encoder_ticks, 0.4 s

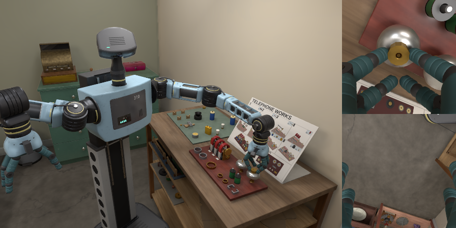R joints 61 126 -38 121 119 -103 -83, 250 -459 311, -1 1 -100, 0 100 1, 112, tips 19 -66 131, 19 66 131, -19 66 131, -19 -66 131. L joints 85 33 -92 51 -90 84 -157, 611 298 85, 0 0 -100, -100 -10 0, 20, tips 18 17 131, 19 -18 131, -19 -9 128, -19 9 128. Torso joints 692. Base. Camera 905 -580 735, -62 67 -41, 74 67 -1
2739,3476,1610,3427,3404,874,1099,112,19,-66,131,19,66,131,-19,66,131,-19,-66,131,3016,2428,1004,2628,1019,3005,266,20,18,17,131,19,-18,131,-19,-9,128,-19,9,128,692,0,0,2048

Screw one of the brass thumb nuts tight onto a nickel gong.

2739,3476,1610,3426,3404,874,1099,112,19,-66,131,19,66,131,-19,66,131,-19,-66,131,3017,2428,1004,2628,1020,3005,267,31,18,25,131,19,-26,131,-19,-19,129,-19,19,129,692,0,0,2048
